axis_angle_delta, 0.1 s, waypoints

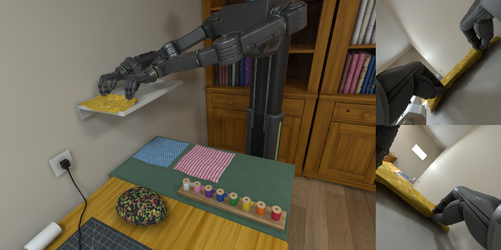R 754 -230 421, 57 15 -81, 78 20 59, 0, tips 9 32 105, 17 41 105, 2 43 107, -10 38 103, -24 40 92. L 693 -102 422, 58 6 -81, -81 -8 -58, 0, tips 13 -34 105, 15 -44 106, 3 -38 106, -10 -38 103, -23 -40 92. Base. Camera 943 705 673, -49 -75 -45, -81 58 -9

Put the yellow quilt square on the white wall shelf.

right position: 0.1 -0.1 0.0; thumb: 0.6 2.2 -0.9; index: 0.0 -1.1 -0.4; middle: 0.1 -0.9 -0.5; ring: 0.0 0.0 0.0; little: 0.0 0.0 0.0
left position: 0.1 0.0 0.0; thumb: 0.2 -2.1 -0.9; index: 0.2 1.5 -0.6; middle: 0.1 0.6 -0.3; ring: 0.0 0.0 0.0; little: -0.1 -0.1 -0.1
base: -1.1 -0.5 0.0
